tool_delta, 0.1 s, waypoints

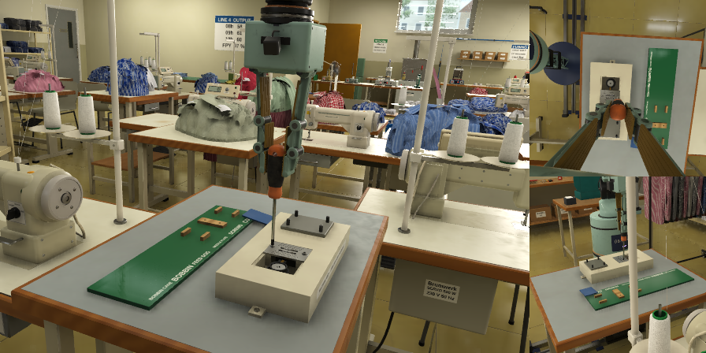R 34 190 763, 0 100 1, -89 0 45, 32. Base. Camera 417, 2 28 96, 100 -5 0

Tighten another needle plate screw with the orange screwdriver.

R500502502501500577468 B500500500
